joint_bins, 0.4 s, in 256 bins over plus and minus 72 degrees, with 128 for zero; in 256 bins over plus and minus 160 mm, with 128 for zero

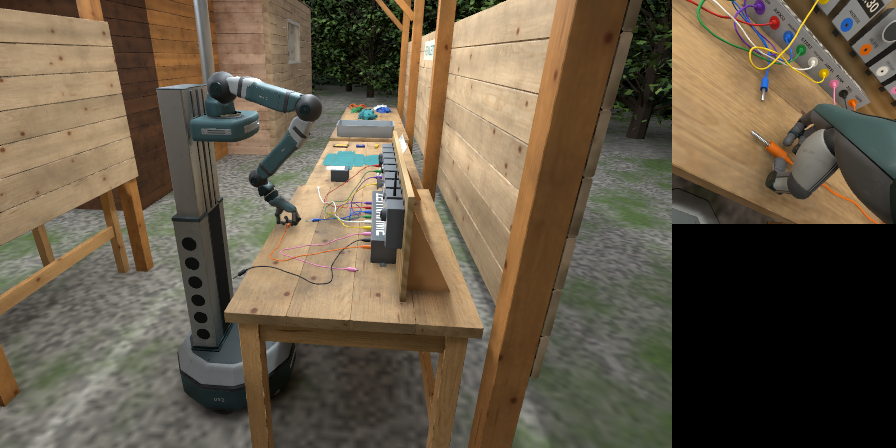R joints 8 95 130 -81 0, 288 -17 845, 0 0 -100, 99 -14 0, 12, tips 17 28 106, 17 66 108, 6 43 74. Torso joints 915. Base. Camera 622 -1512 1509, -8 92 -39, 100 9 1

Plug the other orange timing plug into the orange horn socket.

128 130 125 129 128 27 128 130 128 128 126 128 128 128 128 128 128 128 128
